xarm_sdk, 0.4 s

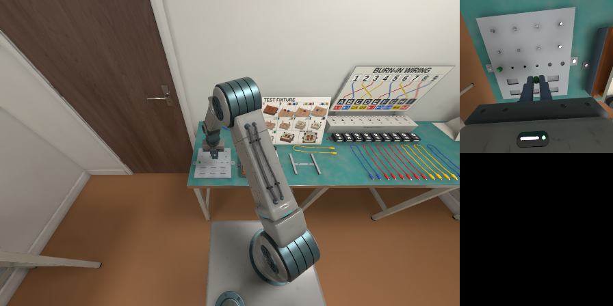R 534 227 883, 1 0 -100, -1 -100 0, 11. Base. Camera 0 149 1572, 63 -1 -78, -1 -100 0
arm.set_servo_cartesian([533.5, 227.4, 882.8, -179.9, -0.4, -0.6])
arm.set_gripper_position(87)
base.move(0.0, 0.0, 0.0)

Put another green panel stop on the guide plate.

arm.set_servo_cartesian([516.4, 127.6, 904.6, -180.1, -0.1, -0.6])
arm.set_gripper_position(49)
